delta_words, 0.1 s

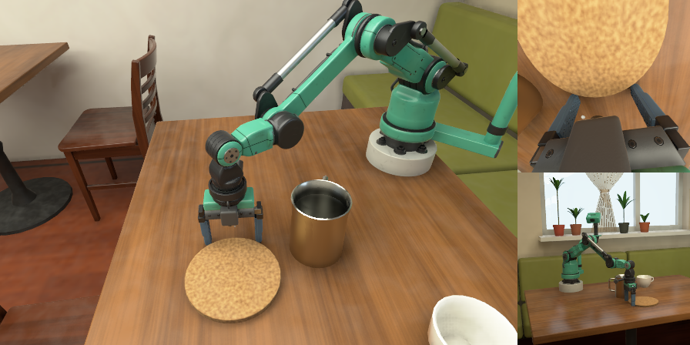R -54 422 380, 0 100 0, -100 0 -6, 76. Camera 439, -1 60 80, 100 2 0

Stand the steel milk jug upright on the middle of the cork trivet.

R left 1 up 7
